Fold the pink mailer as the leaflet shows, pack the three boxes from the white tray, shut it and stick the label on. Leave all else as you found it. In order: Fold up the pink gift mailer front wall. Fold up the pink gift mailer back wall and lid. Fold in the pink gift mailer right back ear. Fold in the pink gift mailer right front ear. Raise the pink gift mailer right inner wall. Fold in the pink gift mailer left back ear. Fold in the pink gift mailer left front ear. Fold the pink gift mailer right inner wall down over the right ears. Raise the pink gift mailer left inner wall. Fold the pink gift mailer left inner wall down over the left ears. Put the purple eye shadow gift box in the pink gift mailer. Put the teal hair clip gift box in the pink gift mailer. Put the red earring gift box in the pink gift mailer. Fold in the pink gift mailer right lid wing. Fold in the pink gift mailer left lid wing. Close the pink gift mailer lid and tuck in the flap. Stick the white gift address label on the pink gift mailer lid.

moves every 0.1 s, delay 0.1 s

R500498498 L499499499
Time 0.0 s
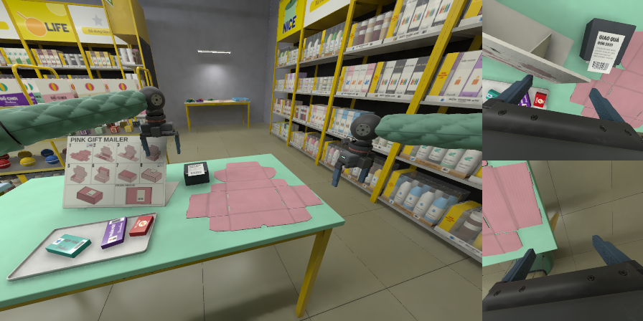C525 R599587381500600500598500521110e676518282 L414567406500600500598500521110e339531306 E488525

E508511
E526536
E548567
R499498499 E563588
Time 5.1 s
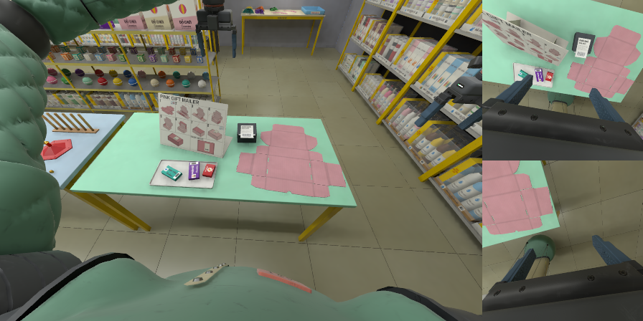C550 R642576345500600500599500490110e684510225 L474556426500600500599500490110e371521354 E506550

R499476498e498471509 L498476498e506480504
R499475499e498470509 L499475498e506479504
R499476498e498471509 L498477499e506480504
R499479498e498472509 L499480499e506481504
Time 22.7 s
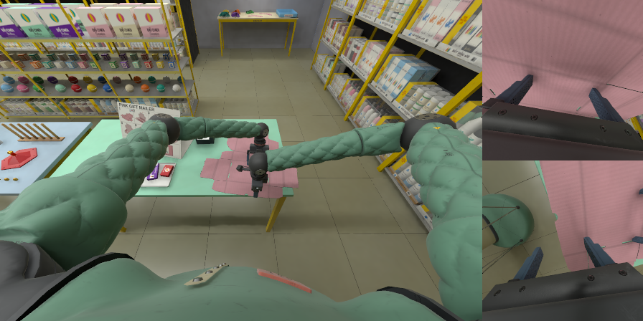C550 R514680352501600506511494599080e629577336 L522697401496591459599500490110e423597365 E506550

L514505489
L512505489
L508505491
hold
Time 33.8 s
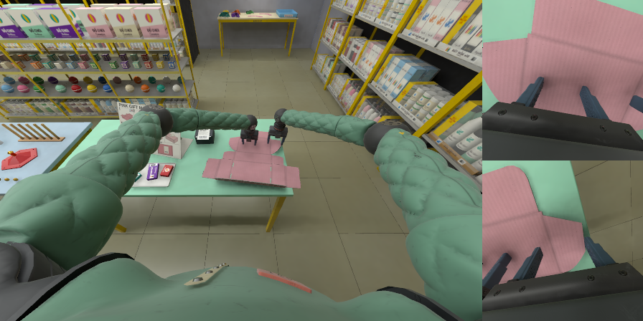C550 R552691446498600500599502487081e612587344 L509697450502598521599500487071e417589367 E506550

R488487500e490499505
R498492499501500505500
R510500497501500508497
R517513496501500509500
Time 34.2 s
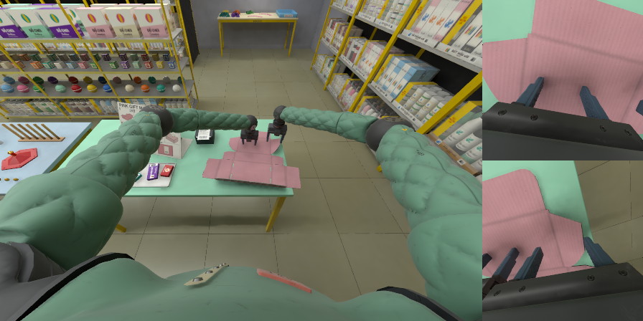C550 R553689445494600501599506487079e615586342 L510697450503598521599500487071e418589367 E506550

R515519497502500508497
R509519498502500507500
R502512499501500506500
R495505500
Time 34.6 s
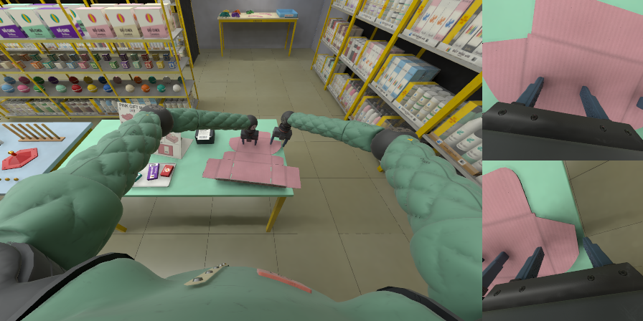C550 R556696445483599502598517487076e618593338 L509697450503598521599500487071e418588367 E506550

R492499500500500503492
R492491500502500512500e501510496
R496485499503500522490e514518485
R499483499504500530500e517529477
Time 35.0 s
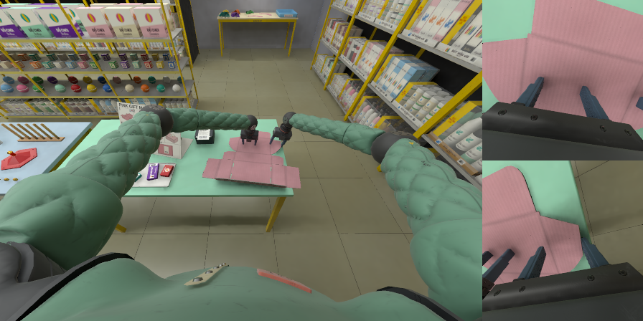C550 R555693445469595504594531487059e623595335 L509697450502598521599500487071e418588367 E506550

R497485499504499534487e509539476
R497492498502498536500e494546480
R493500497500496534477e477546490
R486507498500496524500e467537500
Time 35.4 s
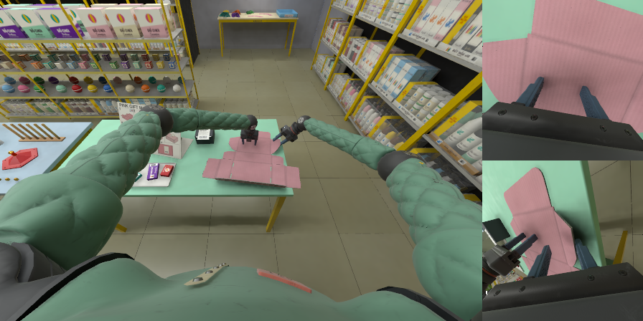C550 R554690445429570505569571491026e625610326 L509697450503598521599500487071e417588367 E506550

R480510500501498512500e467524506
R478510500500499505500
R480510499500499502476
R492508499
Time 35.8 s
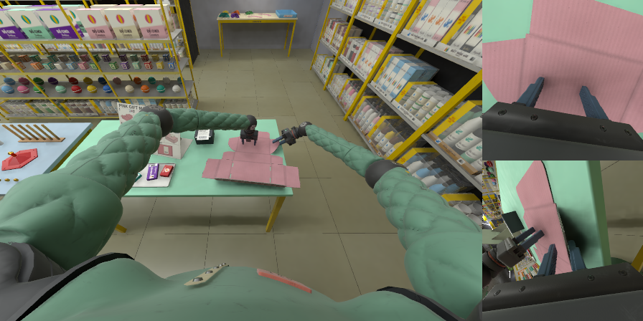C550 R549694445422562504562578492005e619616326 L509697450503598521599500487070e417589367 E506550

R501503499
R500501498
hold
hold
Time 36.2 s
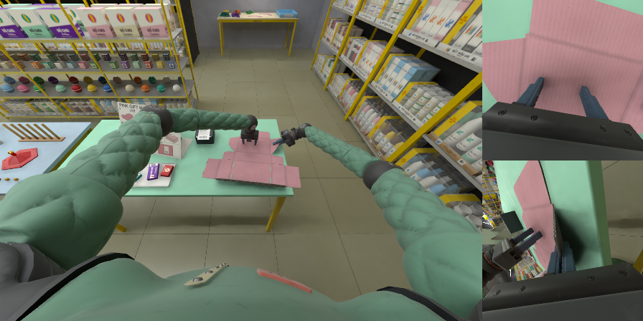C550 R550695445421561505561579493002e619617325 L509697450503598521599500487070e418589367 E506550

L499495494
L498483488500500500497
L494482473e483490500
L488488458500500500494e474492497
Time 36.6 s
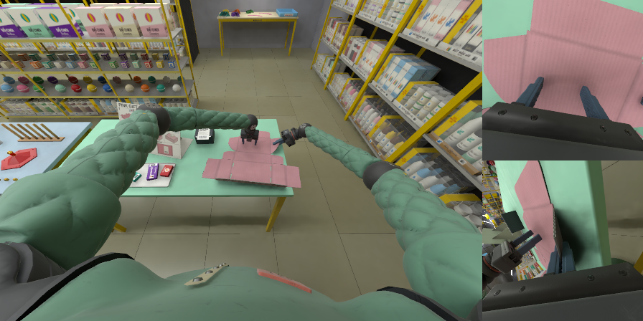C550 R550694444420560504560580493002e619617324 L508693442503598521599500487066e412585366 E506550

L486497447e473498495
L486498447e475501494
L486499447e475502493
L487500449499500500495e478502493
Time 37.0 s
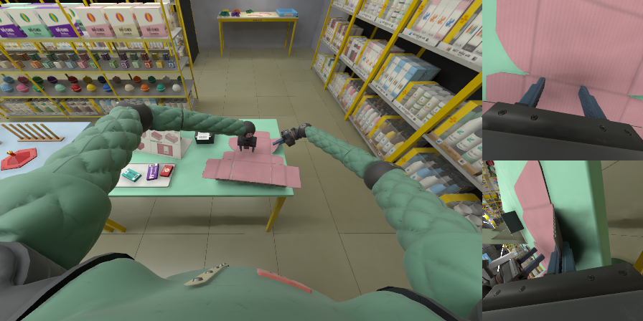C550 R550695444421561504560579492002e620617324 L503692424503598521599500487066e399582364 E506550

L487501447e478504492
L487500448e479503492
L486501448e481505492
L486500450500500500496e482505492
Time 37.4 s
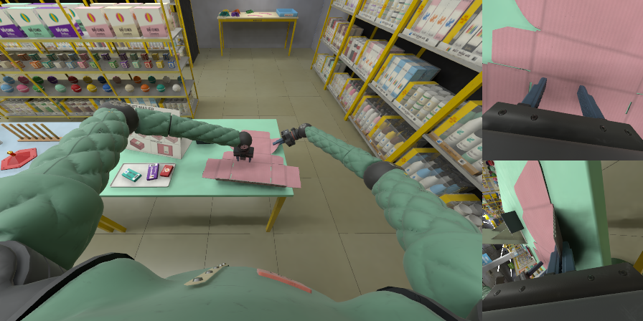C550 R550694444421561504560579493002e620617324 L498693403503598521599500487061e388582360 E506550

L487500449e482506491
L488501451e485506492
L493507466
R499499498501500499500 L499513482
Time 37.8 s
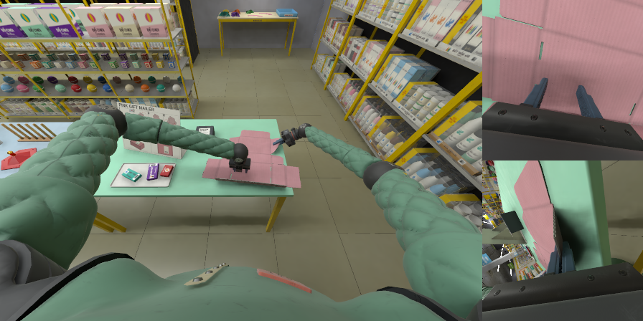C550 R550695444421561504561579492002e620617325 L494694385503598521599500487057e381584357 E506550

R499490497510500502500 L503515494
R500478495519498504500 L504514498
R501470490522492506500 L503509498
R500468485519483505500e503502496 L502510498
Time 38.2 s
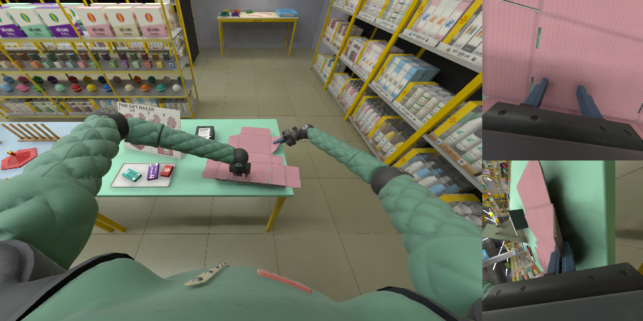C550 R550688443418555515557582511002e628620317 L495697384503598521599500487056e382586357 E506550

R499470481515474503500e493494510
R498470478514468500500e489487518
R498470474514466495500
R500471471516466492500
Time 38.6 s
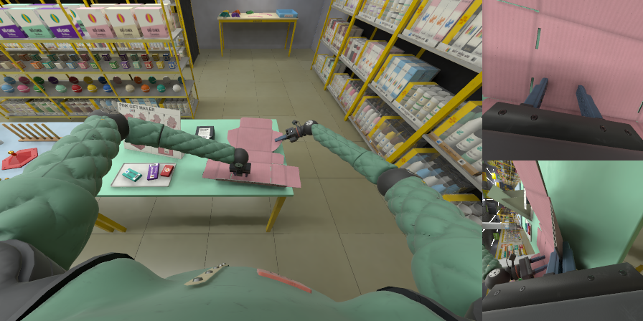C550 R550676435415553496545576548003e630616319 L495697384503598521599500487056e382586357 E506550

R500477474514472491500
R500484477512478490500
R501486481510482490500
R501487480511482489500e504482508
